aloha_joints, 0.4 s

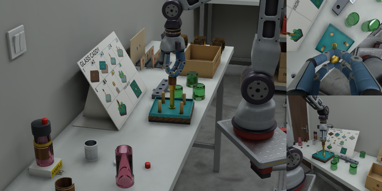R joints 29 -9 127 0 62 145, 600 -155 1004, 1 0 -100, -99 -10 -1, 0, tips 19 -5 146, 18 5 146, -18 5 146, -18 -5 146. Torso joints 291. Base. Camera 1241 1463 1672, -28 -87 -40, -95 31 -2
[0.503, -0.158, 2.217, 0.007, 1.078, 2.532, 0.00, 0.019, -0.005, 0.146, 0.018, 0.005, 0.146, -0.018, 0.005, 0.146, -0.018, -0.005, 0.146, 0.291, 0.000, 0.000, 0.000]

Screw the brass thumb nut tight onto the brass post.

[0.503, -0.158, 2.216, 0.007, 1.079, 2.955, 0.00, 0.019, 0.005, 0.141, 0.018, -0.009, 0.138, -0.018, -0.009, 0.139, -0.018, 0.010, 0.138, 0.291, 0.000, 0.000, 0.000]
